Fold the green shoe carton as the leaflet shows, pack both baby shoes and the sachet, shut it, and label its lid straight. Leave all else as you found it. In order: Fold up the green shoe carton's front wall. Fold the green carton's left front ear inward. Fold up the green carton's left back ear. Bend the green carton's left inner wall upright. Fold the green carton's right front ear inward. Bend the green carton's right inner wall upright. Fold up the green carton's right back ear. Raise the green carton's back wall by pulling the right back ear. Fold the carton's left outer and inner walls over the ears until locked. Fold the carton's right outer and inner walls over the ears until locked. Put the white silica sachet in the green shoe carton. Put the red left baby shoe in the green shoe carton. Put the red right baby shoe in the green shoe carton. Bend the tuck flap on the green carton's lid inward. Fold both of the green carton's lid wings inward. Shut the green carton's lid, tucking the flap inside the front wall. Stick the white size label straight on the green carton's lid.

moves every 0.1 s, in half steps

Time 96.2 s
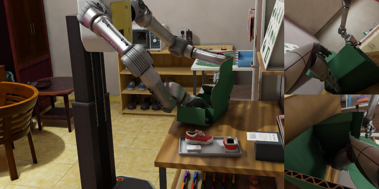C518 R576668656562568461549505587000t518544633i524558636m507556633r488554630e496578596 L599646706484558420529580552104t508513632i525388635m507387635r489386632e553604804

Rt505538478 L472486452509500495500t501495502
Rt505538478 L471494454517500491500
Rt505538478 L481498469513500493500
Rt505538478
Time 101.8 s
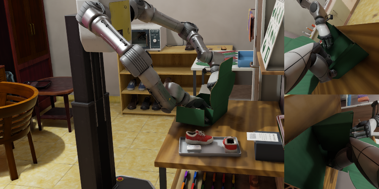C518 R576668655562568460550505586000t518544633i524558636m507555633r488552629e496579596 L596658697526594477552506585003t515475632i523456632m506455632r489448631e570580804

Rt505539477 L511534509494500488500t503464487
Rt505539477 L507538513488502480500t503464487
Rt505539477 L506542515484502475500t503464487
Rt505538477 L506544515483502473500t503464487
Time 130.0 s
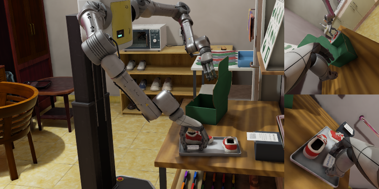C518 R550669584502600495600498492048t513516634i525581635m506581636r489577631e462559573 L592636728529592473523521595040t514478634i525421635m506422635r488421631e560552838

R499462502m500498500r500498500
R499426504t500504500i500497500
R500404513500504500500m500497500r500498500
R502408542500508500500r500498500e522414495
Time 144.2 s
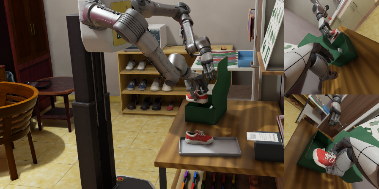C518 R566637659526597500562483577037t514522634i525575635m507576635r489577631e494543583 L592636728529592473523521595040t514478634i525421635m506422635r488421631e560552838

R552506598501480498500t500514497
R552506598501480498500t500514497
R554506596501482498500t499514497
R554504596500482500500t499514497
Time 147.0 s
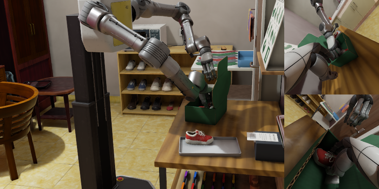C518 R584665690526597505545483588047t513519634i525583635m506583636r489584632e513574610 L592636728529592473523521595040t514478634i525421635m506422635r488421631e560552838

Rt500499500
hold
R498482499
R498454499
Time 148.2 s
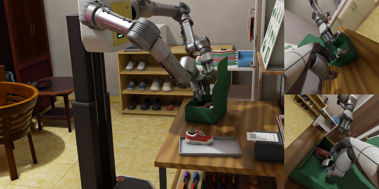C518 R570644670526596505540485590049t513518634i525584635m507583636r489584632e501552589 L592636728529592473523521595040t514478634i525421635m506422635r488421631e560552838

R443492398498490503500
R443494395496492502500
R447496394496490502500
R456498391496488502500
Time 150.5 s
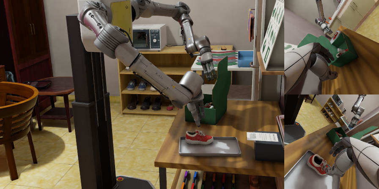C518 R556647600521598503511495599049t513518634i525584635m507583636r489584632e474554575 L592636728529592473523521595040t514478634i525421635m506422635r488421631e560552838

R498514503t499495500i500505500m500505500r500505500
R496528505500502500500t499492500i500508500m500508500r500508500
R496534505t498490500i500510500m500510500r500510500
R498534503501502498500t499492500i500508500m500508500r500508500
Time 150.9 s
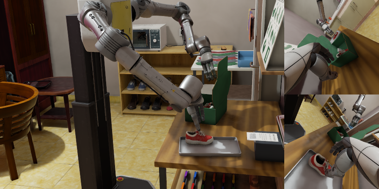C518 R556651601521598503511495599061t512512634i525590635m507590636r489591632e475558576 L592636728529592473523521595040t514478634i525421635m506422635r488421631e560552838

R499534502
R497534500
R497534500
R499534502
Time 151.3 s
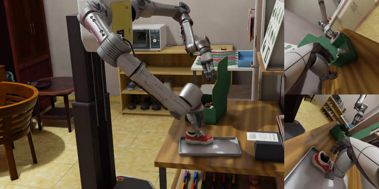C518 R556660601521598503512494599074t511506634i525596635m507596636r489597632e476564578 L592636728529592473523521595040t514478634i525421635m506422635r488421631e560552838

R498534503
R499528502
R497518500
hold
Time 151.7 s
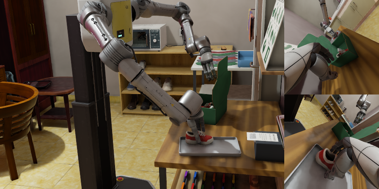C518 R556666601521598503512494599074t511506634i525596635m507596636r489597632e477568580 L592636728529592473523521595040t514478634i525421635m506422635r488421631e560552838

hold
hold
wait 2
R497496500
hold
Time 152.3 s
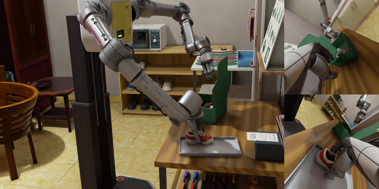C518 R556666601521598503512494599074t511506634i525596635m507596636r489597632e477568580 L592636728529592473523521595040t514478634i525421635m506422635r488421631e560552838

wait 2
Rt501503500i500497500m500496500r500497500
Rt501504500i500495500m500495500r500496500
Rt501504500m500495500r500496500
Rt501504500i500495500m500495500r500495500
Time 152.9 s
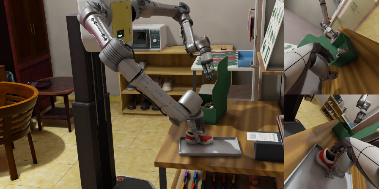C518 R556666601521598503512494599066t512509634i525592635m507591636r489593632e477568580 L592636728529592473523521595040t514478634i525421635m506422635r488421631e560552838

Rt501504500i500495500m500495500r500495500
Rt501504500i500495500m500495500r500495500
Rt501504500i500495500m500495500r500495500
Rt501504500i500495500m500495500r500495500
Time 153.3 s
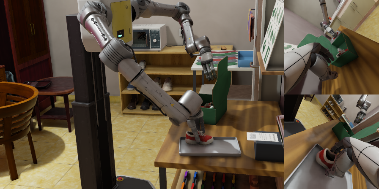C518 R556666601521598503512494599055t513514634i525586636m507585636r489587632e477568580 L592636728529592473523521595040t514478634i525421635m506422635r488421631e560552838

Rt501504500i500495500m500494500r500495500
Rt501504500i500495500m500494500r500495500
Rt501504500i500495500m500494500r500494500
Rt501504500i500495500m500494500r500494500
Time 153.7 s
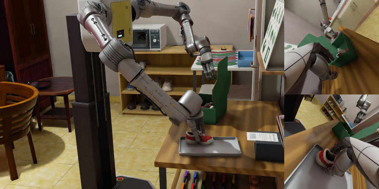C518 R556666601521598503512494599044t513519634i525579636m507578636r489580632e477568580 L592636728529592473523521595040t514478634i525421635m506422635r488421631e560552838

Rt500499500i500495500m500499500r500494500
Ri500495500r500494500
Rt500502500i500499500m500498499r500494500
Rt501510499i499498499m500496499
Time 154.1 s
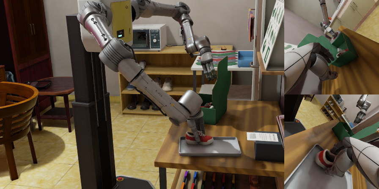C518 R556666601521598503512494599043t513517634i525575636m507577636r489573632e477568580 L592636728529592473523521595040t514478634i525421635m506422635r488421631e560552838

Rt501516498i499496499m500495499r500498499
Rt501517497i499493498r500497499
R497492500t501516497m500495498
R497478500t501516497i500492498m499494498
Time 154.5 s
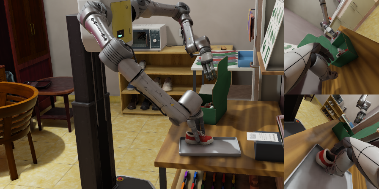C518 R556666601521598503512494599039t514520634i524575635m507576636r489573632e476568580 L592636728529592473523521595040t514478634i525421635m506422635r488421631e560552838

R499450502t501515498
R498416503t501515498
R497400520500504500500t501515498
R494408546500510500500t501515497e486426479
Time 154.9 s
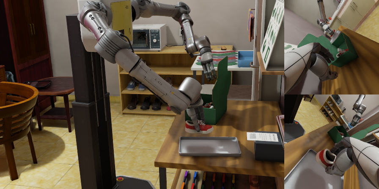C518 R556653602521598502512495599037t514521634i525574635m506575635r489572632e473557576 L592636728529592473523521595040t514478634i525421635m506422635r488421631e560552838

R491430575500514500500t501515497i499493499m500495499e488440486
R489450594500518500500t500515497r500497499
R489464607502520501500t500515498
R491472611502520501500t500515497
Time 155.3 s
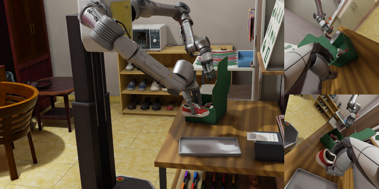C518 R554639621521598499526496597037t514521634i525574635m506575635r489572632e471546573 L592636728529592473523521595040t514478634i525421635m506422635r488421631e560552838

R500476610503518500500t500515497
R514484608501516498500t500515497
R528496606501514498500t500515497
R540504604500510500500t500515497
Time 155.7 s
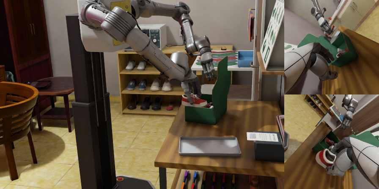C518 R557636643521598496538495593037t514521634i525574635m506575635r489572632e484539578 L592636728529592473523521595040t514478634i525421635m506422635r488421631e560552838

R544508602502508501500t500515497
R548508600500506500500t500515497
R547510599501506498500t500515497
R547508599501508498500t499515497
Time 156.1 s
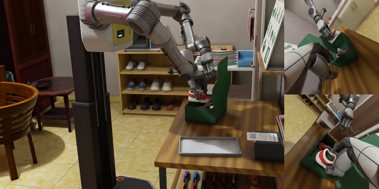C518 R567639664520598496542495590037t514521634i525574635m506575635r489572632e506536591 L592636728529592473523521595040t514478634i525421635m506422635r488421631e560552838

R534506576t499515497
R516500538t499515497
R502498507t499515497
Rt499515497
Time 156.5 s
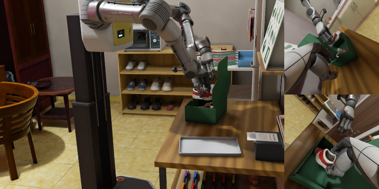C518 R573640675520598495545495589037t514521634i525574635m506575635r489572632e515535600 L592636729529592473523521595040t514478634i525421635m506422635r488421631e560552838

Rt499515497
Rt499515497
R497502500497500500500t499515497
R495520493492500504500t499515497
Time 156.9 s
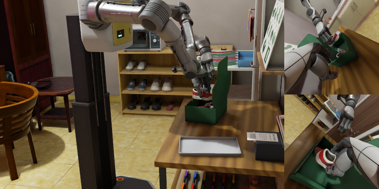C518 R572640674520598495545495589037t514521634i525574635m506575635r489572632e515535600 L592636728529592473523521595040t514478634i525421635m506422635r488421631e560552838

R493538487485502506500t499515497
R494558488488502506500t499515497
R498568493t498515497
R498576496t498515497
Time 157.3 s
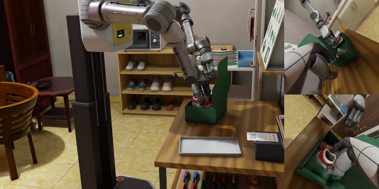C518 R572652672517598488545503589037t514521634i525574635m506575635r489572632e519539606 L592636729529592473523521595040t514478634i525421635m506422635r488421631e560552838

R500572497t498515497
R500556497t498515497
R498536499t501516497i499491498m500493499
R497514500t501516497
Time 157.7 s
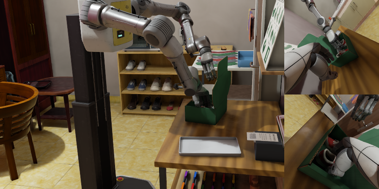C518 R572664672517598488545503589037t514521634i525574635m506574636r489572631e518552606 L592636728529592473523521595040t514478634i525421635m506422635r488421631e560552838

R497502500t501516497
Rt501517497
Rt501517497i500491498
Rt501517497m500493498
Rt501517497
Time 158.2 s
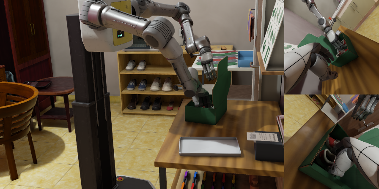C518 R572665672517598488545503589037t514521634i525573635m507574636r489571631e518553606 L592636728529592473523521595040t514478634i525421635m506422635r488421631e560552838

Rt501515497i499493498m500495498r500499500
Rt500508499i499500500m500501499r500505500
Rt500499500i500508500m500508499r500507500
Rt499496500i500510500m500510499r500512500
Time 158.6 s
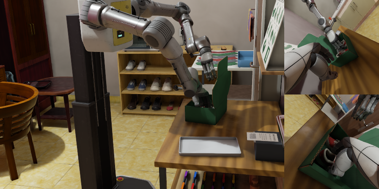C518 R572665672517598488545503589042t514521634i525579636m507579635r489577631e518553606 L592636728529592473523521595040t514478634i525421635m506422635r488421631e560552838

Rt499495500i500509500m500509500r500510500
Ri500505500m500504500
Rt500499500i500501500
hold
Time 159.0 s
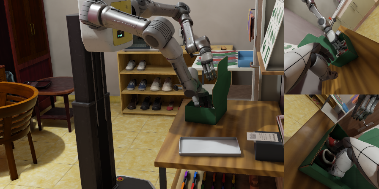C518 R572665672517598488545503589052t513517634i525585636m507585635r489585631e518553606 L592636728529592473523521595040t514478634i525421635m506422635r488421631e560552838

R497482500
R497454500
R498424499
R497404500
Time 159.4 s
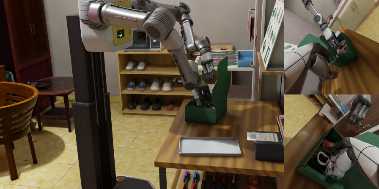C518 R572654672517598488545503589052t513517634i525585636m507585635r489585631e519544606 L592636728529592473523521595040t514478634i525421635m506422635r488421631e560552838

R497402500502508501500
R499416502506522502500
R500428503509532502500e506424515
R500432503510536500500e507426521
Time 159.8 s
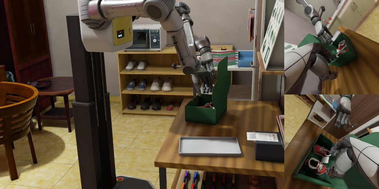C518 R573637672515598489560500580052t513517634i525585636m507585635r489585631e520525607 L592636728529592473523521595040t514478634i525421635m506422635r488421631e560552838

R502430504510536500500e502426520
R500430503509536502500e498434516
R499432504509536502500e495436516
R498432503509536502500e493438518
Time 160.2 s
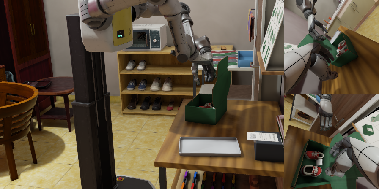C518 R573623674511599493579496561052t513517634i525585636m507585635r489585631e519510610 L592636728529592473523521595040t514478634i525421635m506422635r488421631e560552838

R500432503508536499500e493436522
R500430503508536499500e489438520
R500432503510536500500e486448512
R500432503509536502500e480458502
